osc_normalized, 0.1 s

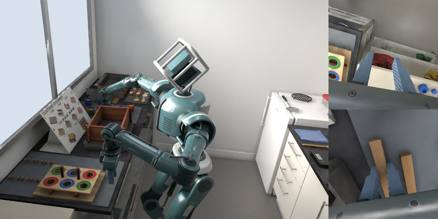R 323 -699 820, -1 1 -100, -45 -89 0, 15. L 448 303 1087, 0 0 -100, 37 93 0, 34. Base. Camera 598 1193 1838, -33 -84 -44, -94 34 6

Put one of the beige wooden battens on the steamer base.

[0.000, 0.000, 0.081, 0.000, 0.000, 0.000, 1.00, 0.000, 0.000, 0.000, 0.000, 0.000, 0.000, 0.37, 0.000, 0.000, 0.000]
